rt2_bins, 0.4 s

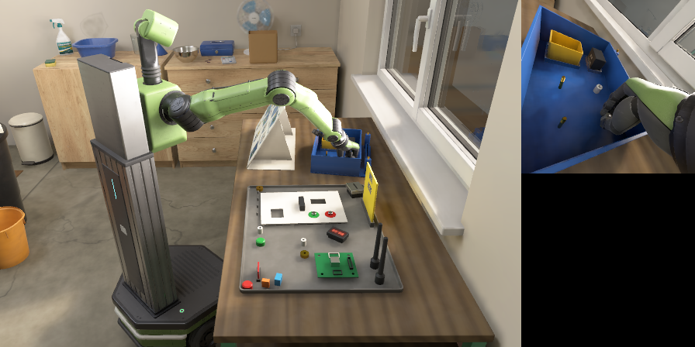R 570 -486 24, 5 -1 -100, 100 -4 5, 6, tips 16 36 124, 24 55 125, 5 58 125, -11 43 56. Base. Camera -673 -1330 825, 59 64 -49, 72 -69 -2

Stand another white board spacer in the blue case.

0 128 128 128 128 128 128 234 129 116 132 129 133 130 128 136 131 128 128 128 128 128 128
